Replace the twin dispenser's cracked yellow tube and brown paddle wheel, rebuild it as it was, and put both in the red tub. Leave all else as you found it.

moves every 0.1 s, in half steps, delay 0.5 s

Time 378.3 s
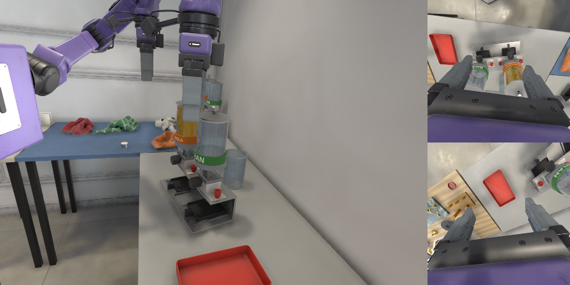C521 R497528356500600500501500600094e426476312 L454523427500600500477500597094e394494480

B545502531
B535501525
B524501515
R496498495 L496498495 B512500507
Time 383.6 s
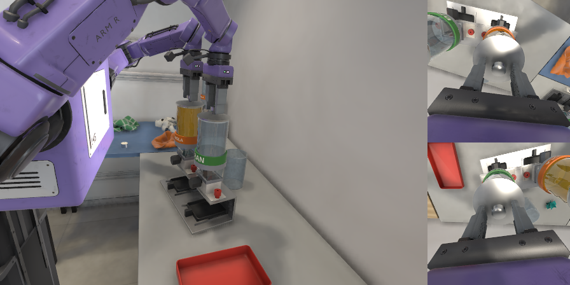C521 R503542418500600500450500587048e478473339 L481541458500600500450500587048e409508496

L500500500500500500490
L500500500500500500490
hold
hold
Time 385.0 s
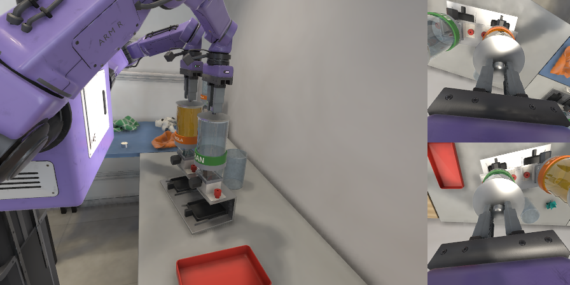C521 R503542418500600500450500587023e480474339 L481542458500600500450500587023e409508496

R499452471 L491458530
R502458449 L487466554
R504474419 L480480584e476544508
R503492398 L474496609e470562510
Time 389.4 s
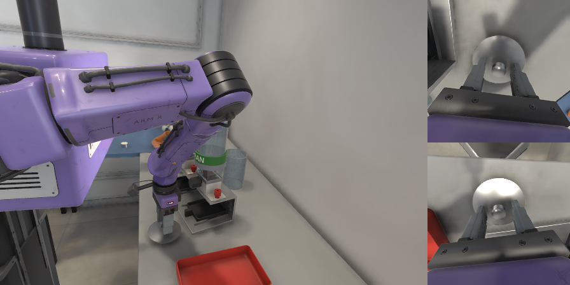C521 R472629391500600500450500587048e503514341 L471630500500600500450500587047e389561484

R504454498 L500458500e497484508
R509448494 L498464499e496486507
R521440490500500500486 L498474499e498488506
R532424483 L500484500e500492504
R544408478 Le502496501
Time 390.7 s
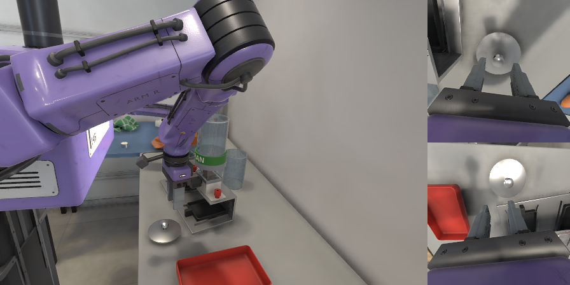C521 R480604387500600501451500587034e505496323 L471621500500600500450500587047e388557486

R557376515e479468482
R554378527e478470500
R550382541e481472523
R545388557e481476545
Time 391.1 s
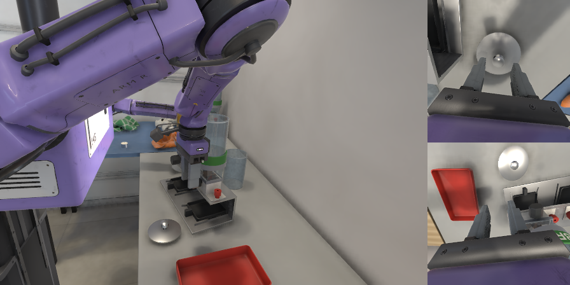C521 R491581383500600501450499587034e503488309 L471621500500600500450500587047e388557486

R537402573e482482566
R527420584e483490579
R517446585e484500585
R510470577e487506577
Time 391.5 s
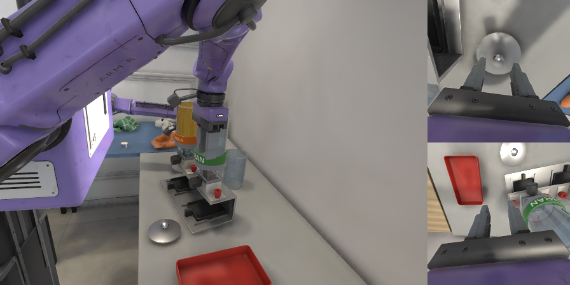C521 R501561385500600500450500587034e499482304 L471621500500600500450500587047e388557486

R503494559e490510560
R500508540e496512540
R499518521
R500520507
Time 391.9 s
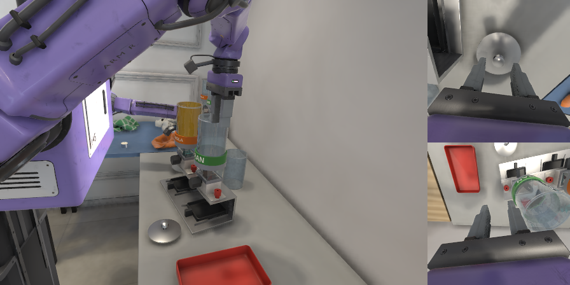C521 R507545394500600500450500587034e496479314 L471621500500600500450500587047e388557486

R502516501
hold
hold
hold
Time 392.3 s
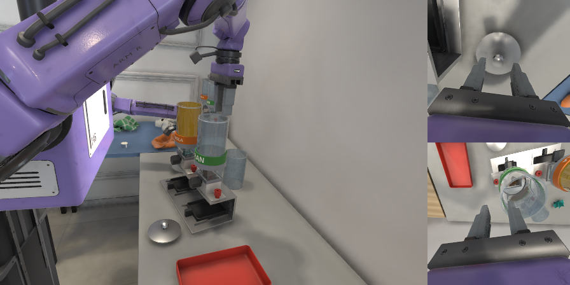C521 R509540407500600500450500587034e494480325 L471621500500600500450500587047e388557486

R500510500
R500522500
R500538500
R500546500
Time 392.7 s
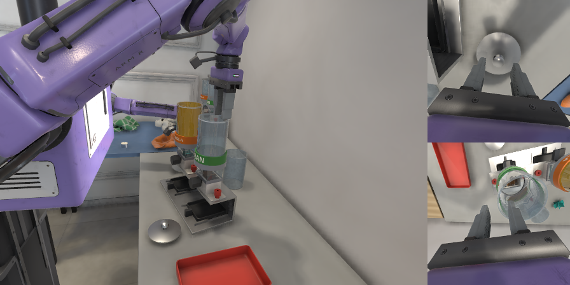C521 R509543409500600500450500587034e495481326 L471621500500600500450500587047e388557486

R500548500
R498542499e513518501
R500532500
R500522500
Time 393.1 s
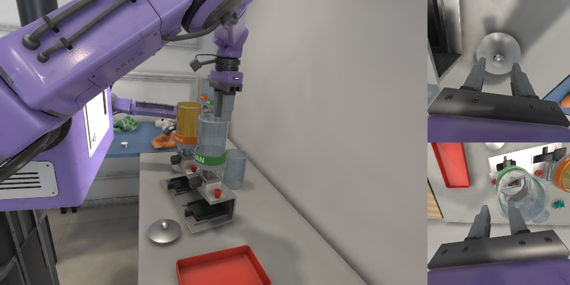C521 R509544409500600500450500587034e495482326 L471621500500600500450500587047e388557486

R501514498
hold
hold
hold
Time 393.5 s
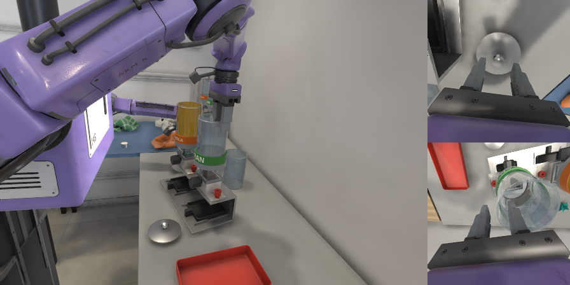C521 R509553409500600500450500587034e497484327 L471621500500600500450500587047e388557486

R500498500500500500466
hold
hold
hold
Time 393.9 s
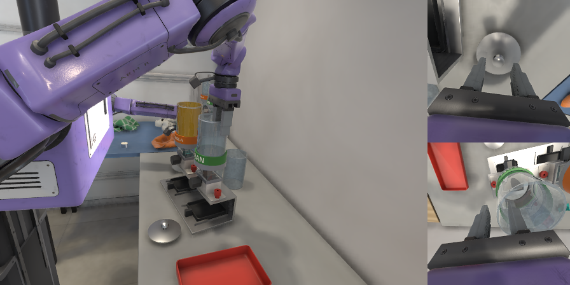C521 R509555409500600500450500587034e498486327 L471621500500600500450500587047e388557486

hold
hold
R500488500 L502488497497500501482
R500472500 L506474494492502502500
R498454499 L511450490486502503500e514454526
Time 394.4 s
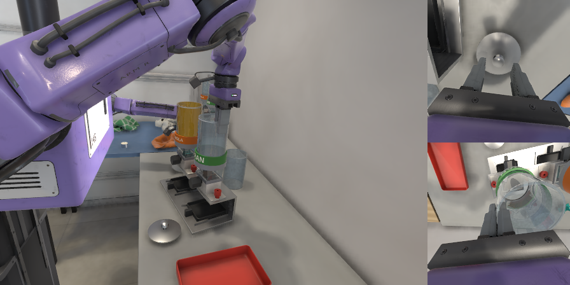C521 R509555409500600500450500587006e498486327 L471621500500600500450500587047e388557486

R498440499 L517428487482502503500e520422539
R498436499 L528406478479504503500e534394548
R501442498 L536392469478504505500e547378546
R507454493 L550384458480506506500
R517466485 L557384451481506507500
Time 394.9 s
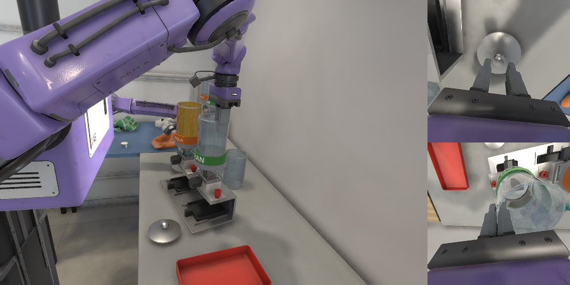C521 R509554409500600500450500587006e497485327 L471620500500600499450501587029e389556487

R535472470 L563388443486506508500
R552476455 L566394437490506508500
R572484439e521510452 L568402427497504508500
R584494428e528518444 L570410419500504507500
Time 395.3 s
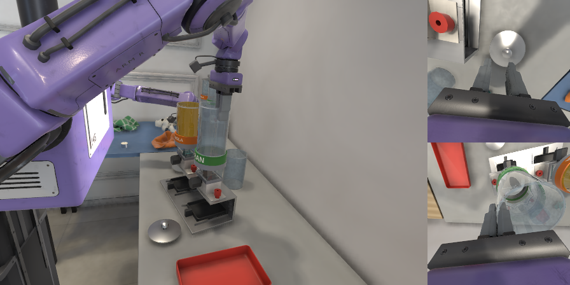C521 R509544409500600500450500587006e495482326 L475606497498599488452510587029e394541494

R589516424 L570420409507504504500
R586536429 L567432403511504505500
R576564439 L559446395516502501500e578422455
R567584447 L549456389518498497500e571432452
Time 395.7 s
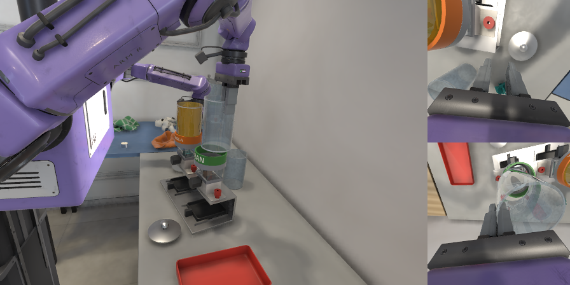C521 R513539406500600500450500587006e495480323 L484589489494598480454515588029e406518497

R555604459 L535468382520496494500e556440453
R545616470 L521478378520494491500e548442450
R534624479 L503490376517494487500e534450453
R526630488 L486500380513494487500e523456460
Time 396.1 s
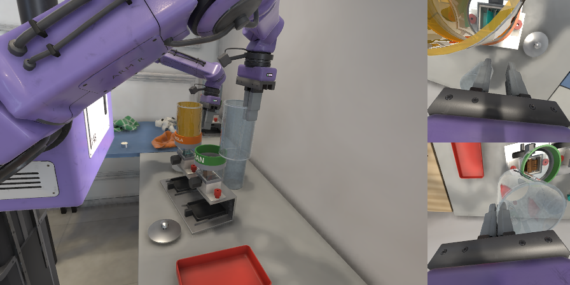C521 R528541393500600500451500587006e500484314 L497573474489598483456511589029e422499492

R519632496 L470506394508494488500
R513630501e523568512 L463510413504494490500
R510626504e521572516 L465510435501496491500
R506618506 L472510454
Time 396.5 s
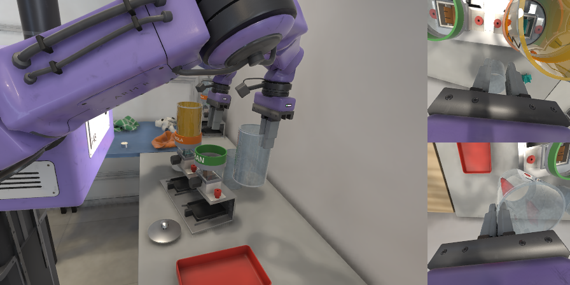C521 R538554386500600500451500587006e505492309 L504567457490599493455502589029e433488484

R503602507 L482512472
R500584507 L491516487
R500564504
R498548503
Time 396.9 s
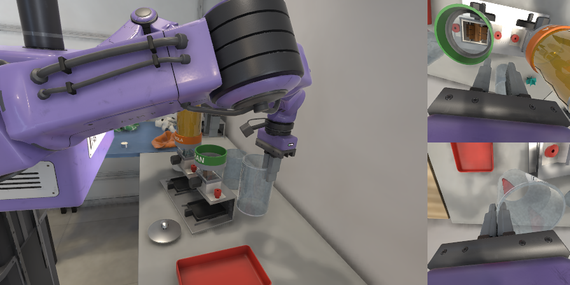C521 R543580383500600500451500587006e509503310 L501567435497600501452498588029e436481477

R499534502
R497524501
R499512502
hold
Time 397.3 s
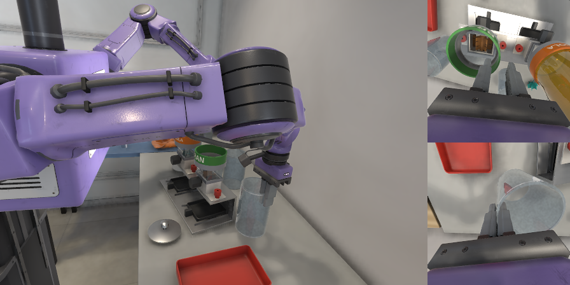C521 R544597384500600500451500587006e512513313 L498569430500600501451499587029e437479476

hold
R497502501500500500528 L500514500
R500500500 L500526500
R500490500e500498493 L500538500
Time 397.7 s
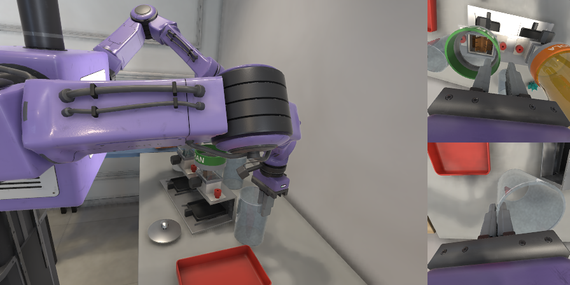C521 R544606384500600500450500587006e512517315 L497570429500600500451500587029e437480476

R500474500e501494491 L500540500
R500456500 L500536500
R498446499 L498528499
R498448499
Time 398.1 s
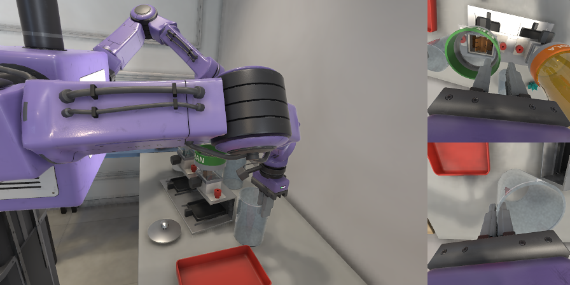C521 R544606385500600500451500587015e512517315 L497570429500600500451500587029e437480476

R491460499502500501500 L498506499498498499470
R478472498505502503500
R460482496510504506516
R437488495519508512500e500490443 L500500500500500500500
